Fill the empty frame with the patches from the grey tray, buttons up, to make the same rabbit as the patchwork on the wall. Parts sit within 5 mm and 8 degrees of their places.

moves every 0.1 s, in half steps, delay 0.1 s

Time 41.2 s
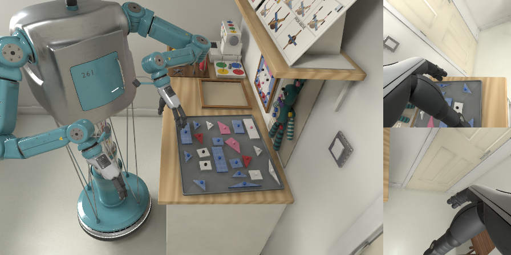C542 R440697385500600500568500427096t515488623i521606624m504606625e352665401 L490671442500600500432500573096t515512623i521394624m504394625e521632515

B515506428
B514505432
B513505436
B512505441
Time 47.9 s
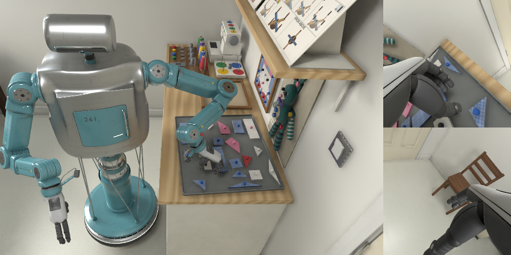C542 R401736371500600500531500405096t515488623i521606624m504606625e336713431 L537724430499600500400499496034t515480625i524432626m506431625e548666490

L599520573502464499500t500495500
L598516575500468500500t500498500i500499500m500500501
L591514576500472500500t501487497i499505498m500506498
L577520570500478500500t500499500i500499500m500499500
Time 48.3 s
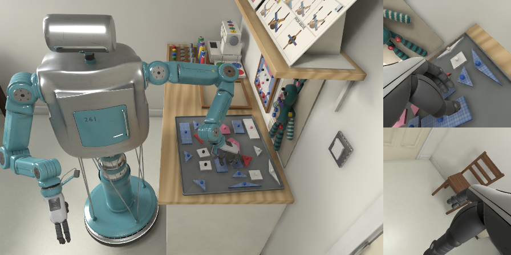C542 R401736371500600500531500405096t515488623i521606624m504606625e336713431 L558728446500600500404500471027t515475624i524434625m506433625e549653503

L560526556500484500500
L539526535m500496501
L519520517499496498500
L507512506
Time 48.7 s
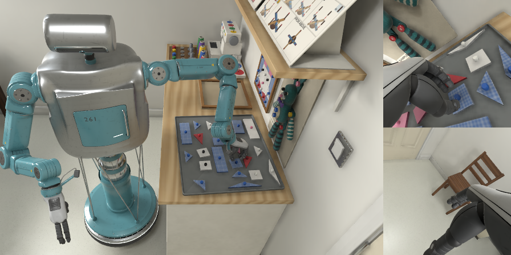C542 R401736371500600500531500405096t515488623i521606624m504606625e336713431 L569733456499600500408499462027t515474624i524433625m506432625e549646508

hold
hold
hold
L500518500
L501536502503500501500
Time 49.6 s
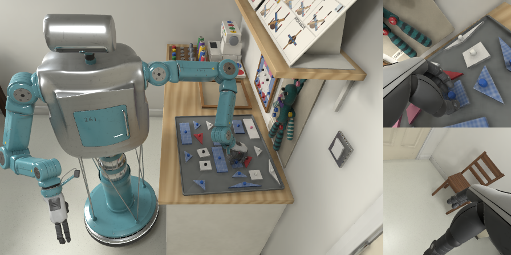C542 R401736371500600500531500405096t515488623i521606624m504606625e336713431 L570740457500600500408500461027t515474624i524432625m506432625e549650506

L500510500
hold
hold
L500504500t500495500i500504500m500505500
L500500500
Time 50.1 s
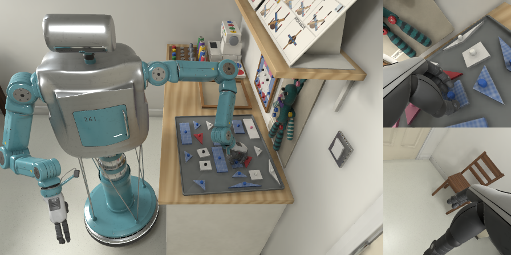C542 R401736371500600500531500405096t515488623i521606624m504606625e336713431 L570741457500600500408500461027t515475624i524433625m506432625e549650506

L500500500i500505500
Lt500496500i500505500m500505500
Lt500497500i500505500
Lt500497500i500505500m500505500
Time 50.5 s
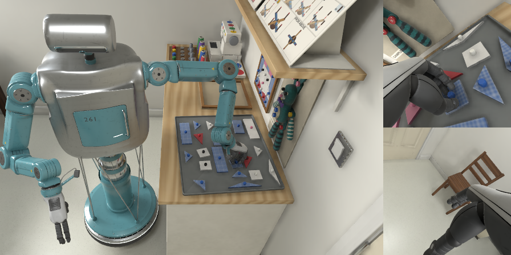C542 R401736371500600500531500405096t515488623i521606624m504606625e336713431 L570741457500600500408500461016t515469624i524439625m506439625e549650506

L500500500t500496500i500505500m500505500
Lt500496500i500505500m501500500
Lt500496500i500505500m500498500
Lt500501500i500506500
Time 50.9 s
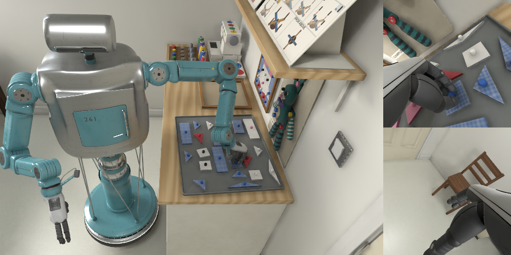C542 R401736371500600500531500405096t515488623i521606624m504606625e336713431 L570740457500600500408500461009t515466624i524444626m507441626e549650506

Lt500497499i500502499m500503499
L500498500t501494498m500505498
L500490500t501495499m500504499
L501476502t500496499i499500499
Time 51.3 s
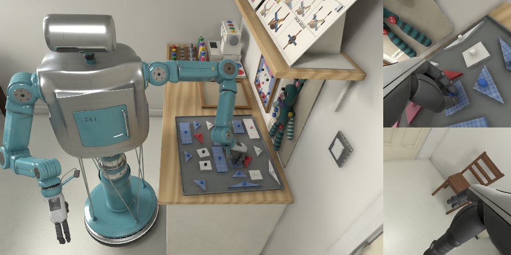C542 R401736371500600500531500405096t515488623i521606624m504606625e336713431 L570740457500600500408500461007t515465624i524446625m507441625e549650506

L500462509500498500500i499501499m500504499
L500456520500492500500
L501466544500482500500i500501500
L500480571500474500500
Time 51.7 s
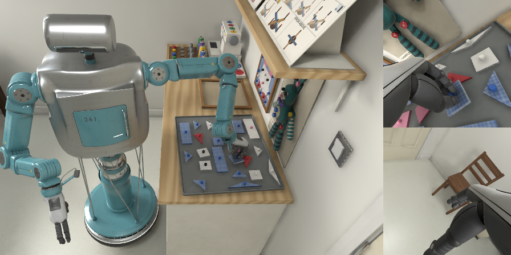C542 R401736371500600500531500405096t515488623i521606624m504606625e336713431 L570732460500600500410500457007t516465624i523446624m507442625e548645509

L499490600500464500500e484444536
L498492623500456500500
L495494631501454502500
L494496633503454501500
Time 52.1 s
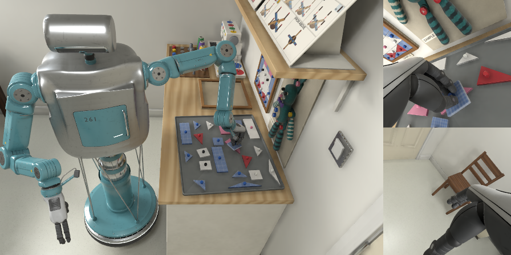C542 R401736371500600500531500405096t515488623i521606624m504606625e336713431 L570730485500600500427500431007t516466624i524446625m507442626e544629517

L492496632502456499500t499495499
L491496630500460500500
L489496631500462500500
L487498632500462500500m499504498
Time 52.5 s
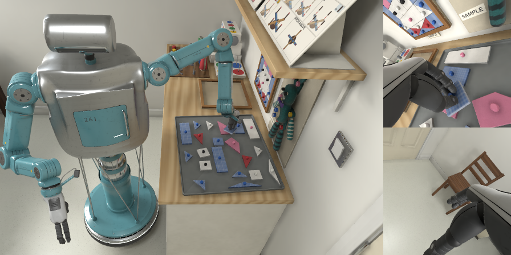C542 R401736371500600500531500405096t515488623i521606624m504606625e336713431 L568729513500600500451500413006t515465624i524446625m507442626e538619522

L485498631503464501500e477476522
L484498629503466501500
L481498628500468500500
L479498629500470500500
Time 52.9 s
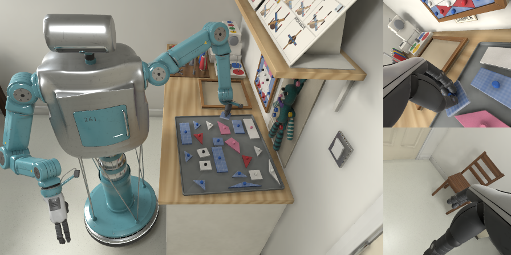C542 R401736371500600500531500405096t515488623i521606624m504606625e336713431 L564729541500600500475500403006t515465624i524446625m506442625e534614526

L478500630500472500500
L478500630502474499500t499495498
L475500629503476501500
L474500627503478501500e501524515
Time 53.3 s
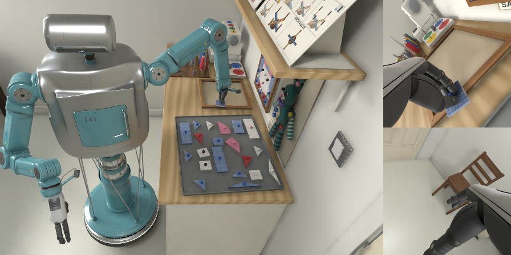C542 R401736371500600500531500405096t515488623i521606624m504606625e336713431 L560729565500600500492500400006t515465624i524446625m506442625e533614527

L471500626500480500500e498532523
L470500623500482500500e488534536
L477498602502486499500e471526551
L483498577502490499500e436518579
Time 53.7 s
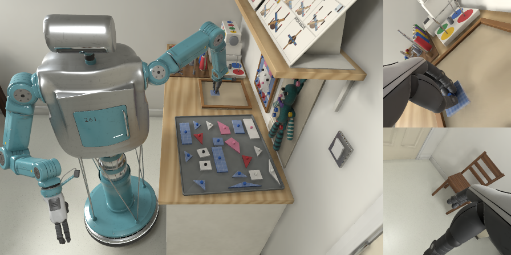C542 R401736371500600500531500405096t515488623i521606624m504606625e336714431 L554729591500600500506500400006t515465624i524446625m506442625e532620533

L482500564503492501500e418522588
L478502566501492502500t498497499e421532575
L474502585500492500500e422550568
L467502608502490499500e423568561
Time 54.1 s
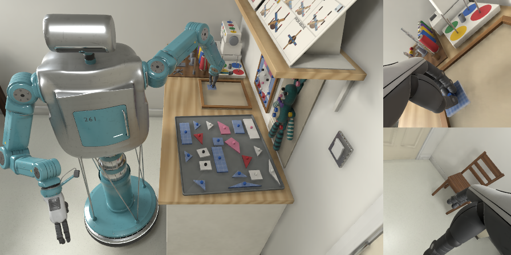C542 R401736371500600500531500405096t515488623i521606624m504606625e336713431 L550729605500600500512500401006t515465624i524447625m506442625e517626549

L465506607502492499500t499496499e439574544
L470508587500494500500e463570524
L482514555t500495499e479558512
L491518528i500501500
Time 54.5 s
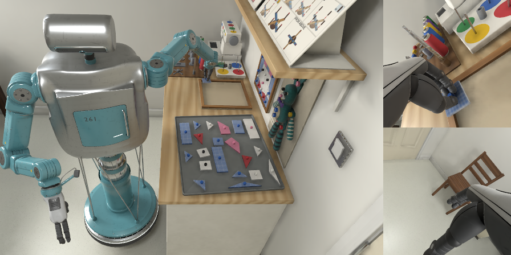C542 R401736371500600500531500405096t515488623i521606624m504606625e336713431 L543731626500600500518500402006t515466624i524447625m506442625e504640559

L497514512
Lt499496499
hold
hold
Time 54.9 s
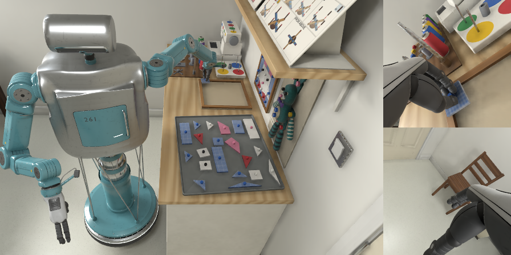C542 R401736371500600500531500405096t515488623i521606624m504606625e336713431 L543733628500600500518500402006t515466624i524447625m506442625e503646559

hold
L505500502500506500500
L509504505500514500500
L506512504
L501520502
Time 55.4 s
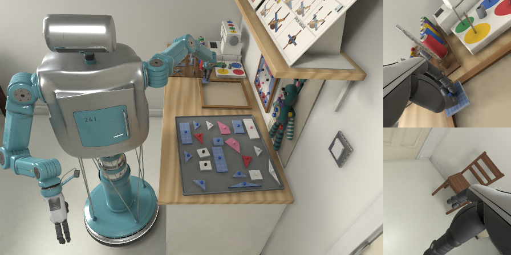C542 R401736371500600500531500405096t515488623i521606624m504606625e336713431 L544733629500600500513500401006t515466624i524447625m506442625e503647559

L500522500
L500520500
L496514502
L495510504
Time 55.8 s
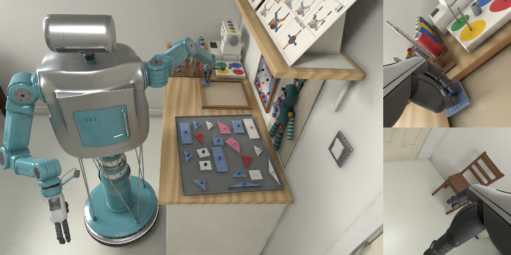C542 R401736371500600500531500405096t515488623i521606624m504606625e336713431 L544738629500600500511500401006t515466624i524447625m506442625e503651559

L497506504
L498506501e495512503
Le495508503
hold
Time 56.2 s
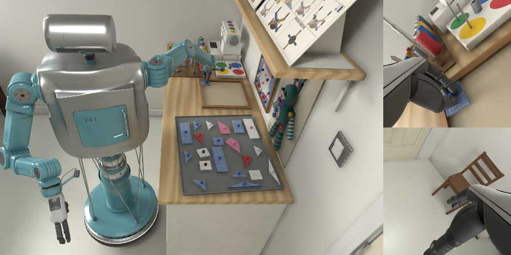C542 R401736371500600500531500405096t515488623i521606624m504606625e336713431 L543739629500600500511500401006t515466624i524447625m506442625e502654559

L500502500
hold
Lt499495499
Lt500498500m500502500
L500500500t500500499m500501500
Lt500501500i500499500m500499500
Lt500502500i500498500m500498500
Lt500502500i500497500m500497500
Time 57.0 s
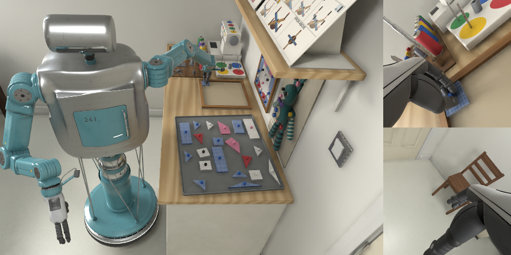C542 R401736371500600500531500405096t515488623i521606624m504606625e336714431 L543739629500600500511500401008t515467624i524447625m506441625e502654559

Lt500503500i500496500m500497500
L500488500t500509500i500488501m500492500
L500470500i500488501
L500450500t500504500i500491500
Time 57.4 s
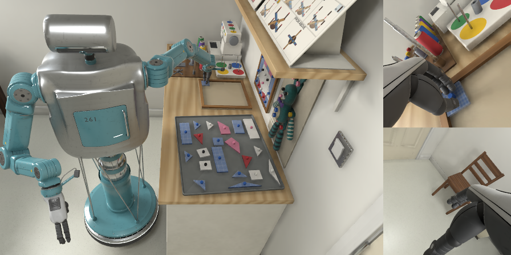C542 R401736371500600500531500405096t515488623i521606624m504606625e336714431 L543738629500600500511500401021t515472624i524438625m506435625e502653559

L500438500
L500430500
L500428500e498434496
L500430500e505434491
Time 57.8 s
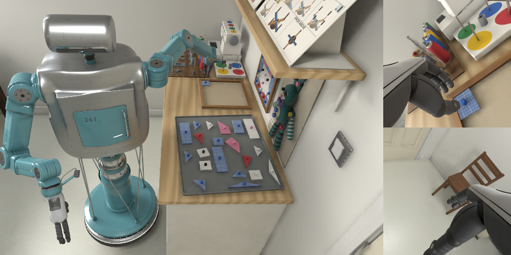C542 R401736371500600500531500405096t515488623i521606624m504606625e336714431 L543724629500600500512500401027t515475624i524433625m506432626e500642561

L502430499e506438488
L500446500e502454490
L500472500
L500494500
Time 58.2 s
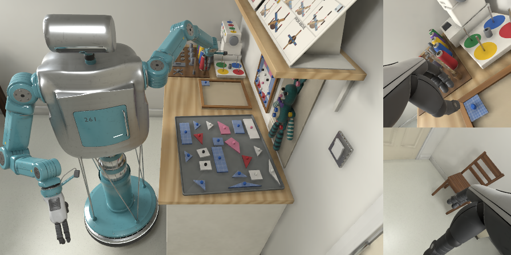C542 R401736371500600500531500405096t515488623i521606624m504606625e336713431 L543712629500600500511500401027t515475624i524432625m506432626e501629558

hold
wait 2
L504500498500502500500
L511496495501504502500
L521492488499506503500
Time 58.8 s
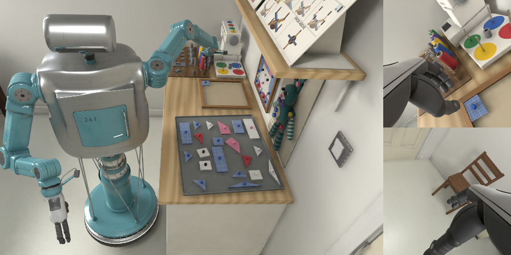C542 R401736371500600500531500405096t515488623i521606624m504606625e336713431 L544711629500600500510500401027t515475624i524432625m506432626e501629558

L531488481499510503500
L543484473500512504500
L554480464499516507500
L560478454499520507500
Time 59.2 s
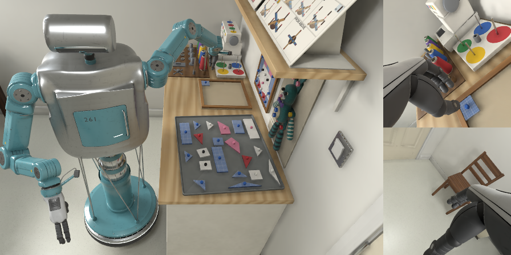C542 R401736371500600500531500405096t515488623i521606624m504606625e336713431 L551709624497600500503500400027t515475624i524432625m506432626e503627557

L569476445497524508500e524486484
L576472435498526510500e527486483
L581472424497530512500e534484477
L582472412499534516500e537482471
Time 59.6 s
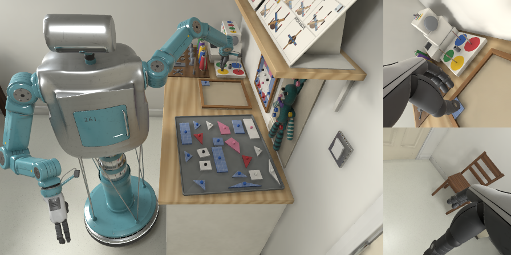C542 R401736371500600500531500405096t515488623i521606624m504606625e336713431 L566703612490600500486498401027t515475624i524432625m506432626e509624553

L583474399500538518500e540484468
L581478386498540519500
L578482375497544521500
L574486366499546525500
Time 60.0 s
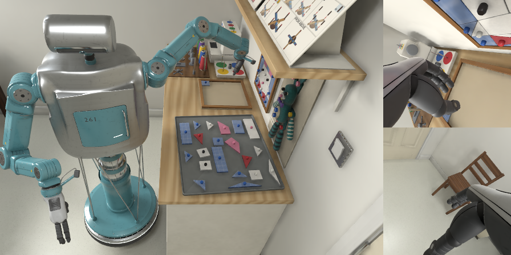C542 R401736371500600500531500405096t515488623i521606624m504606625e336714431 L582698590477597504459494409027t515475624i524432625m506432626e518620547

L564492355499550527500
L553498346499552531500
L541502339498554534500
L528510334499556536500
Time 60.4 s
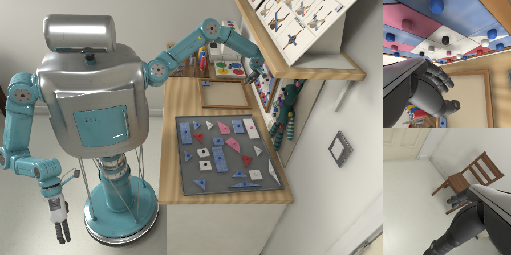C542 R401736371500600500531500405096t515488623i521606624m504606625e336714431 L595696555458589517428479433027t515475624i524432625m506432626e530619534

L512516335499558536500
L499522334500558538500
L489526337498560538500e542524445
L480530341496560537500e540528444
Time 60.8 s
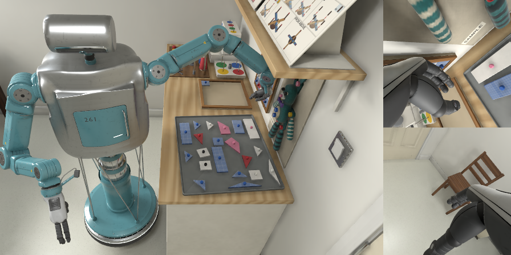C542 R401736371500600500531500405096t515488623i521606624m504606625e336714431 L596699525448578536416461463027t515475624i524432625m506432626e537622526

L471532346494558534500e535536448
L467534350492556530500e533546449
L464536358489554527500e528554456
L464536358481552525500e523556460
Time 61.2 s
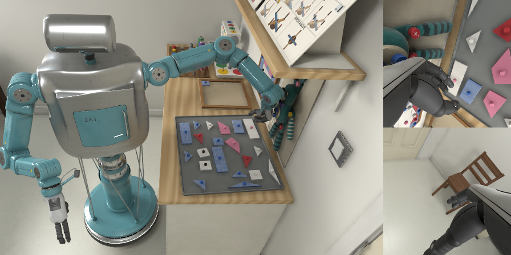C542 R401736371500600500531500405096t515488623i521606624m504606625e336713431 L589706494450567555420440501027t515475624i524432625m506432626e545629515

L459534371482548526500e520564462
L453530387480544523500e513564472
L451526401477540522500
Re501500502 L452522412476536520500e503564483
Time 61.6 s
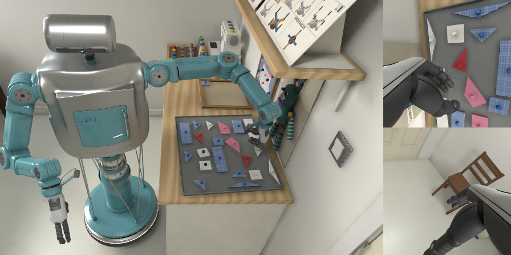C542 R401736371500600500531500405096t515488623i521606624m504606625e336713431 L581713469459567562438430534027t515475624i524432625m506432626e549642507

L451522424475534521500e498568490
L451522439473530522500e492572497
L449518444468530522500e487574502
L443518454466530521500e482576509
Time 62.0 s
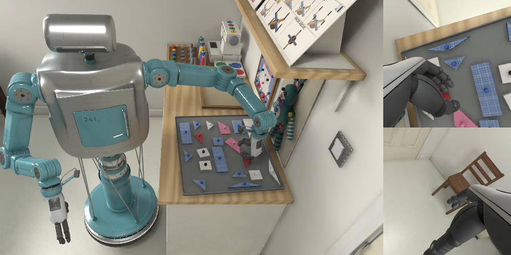C542 R401736371500600500531500405096t515488623i521606624m504606625e336713431 L570717453463572558460431560027t515475624i524432625m506432626e549656504

L441516464463528520500e474578519
L444512476460526519500e467576524
L449508486459524515500e461574530
L455502499458520513500e455570535
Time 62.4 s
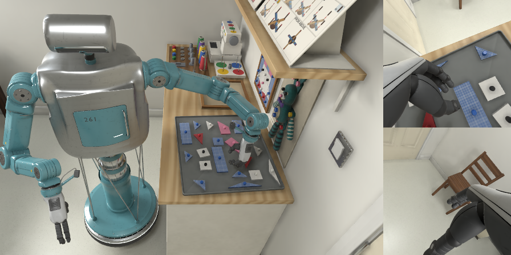C542 R401736371500600500531500405096t515488623i521606624m504606625e336713431 L558721446463581545484447583027t515475624i524432625m506432626e543672508

L466498512460516508500e450564539
L474494525461510503500e445558544
L484492536465506497500e443548547
L491492546471502494500e441540548
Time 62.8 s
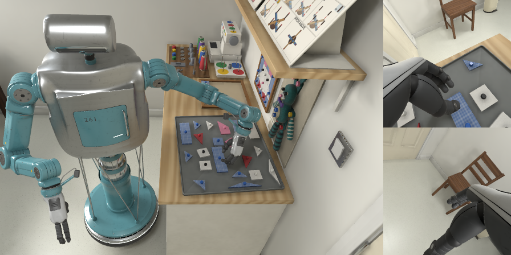C542 R401736371500600500531500405096t515488623i521606624m504606625e336714431 L552721449463590523495473596027t515475624i524432625m506432626e533686516

L497492555473500490500
L501490564479496488500
L501488568484494485500
L502488570488494484500
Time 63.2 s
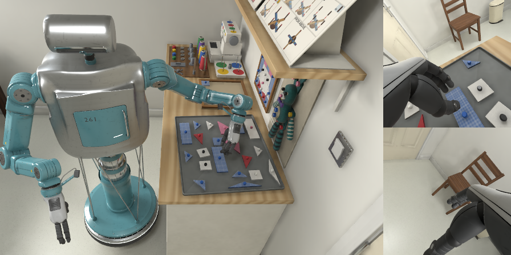C542 R401736371500600500531500405096t515488623i521606624m504606625e336714431 L551719460471596506492492599027t515475624i524432625m506432626e519694527

L503490572490494483500
L503488572494492483500
L499488569499492483500
L500488564501494484500
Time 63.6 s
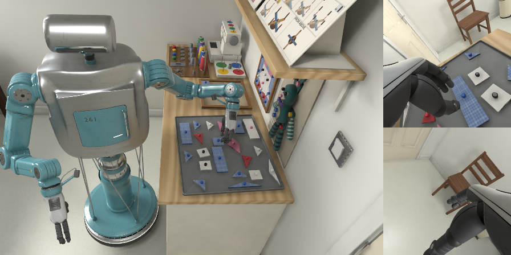C542 R401736371500600500531500405096t515488623i521606624m504606625e336714431 L552716475483599498486500599027t515475624i524432625m506432626e507696535

L497488559502494486500
L496488553500494487500
L497488546501496488500e466490523
L498490538504496489500
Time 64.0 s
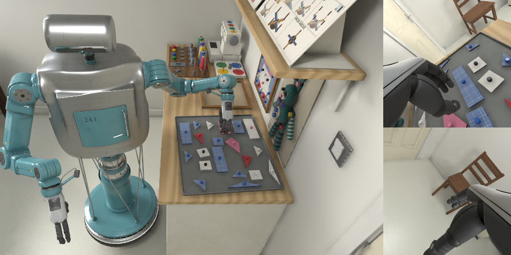C542 R401736371500600500531500405096t515488623i521606624m504606625e336714431 L552714487494600498482501598027t515475624i524432625m506432626e497696541

L499492531503496492500
L498494523502498495500
L497496512
L498498505502500499500
